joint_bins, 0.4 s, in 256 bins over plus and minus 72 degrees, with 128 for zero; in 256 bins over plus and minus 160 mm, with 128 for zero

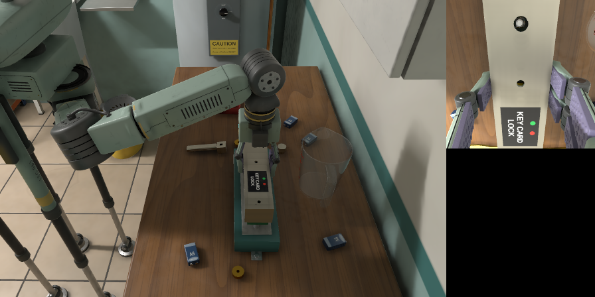R joints 63 112 -78 80 -70 105 -73, 741 -182 130, 0 0 -100, 100 9 0, 58. Torso joints 611. Base. Camera 730 -742 702, -9 73 -68, 99 10 -2

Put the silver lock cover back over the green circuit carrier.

129 127 127 130 127 127 129 107 128 128 128 128
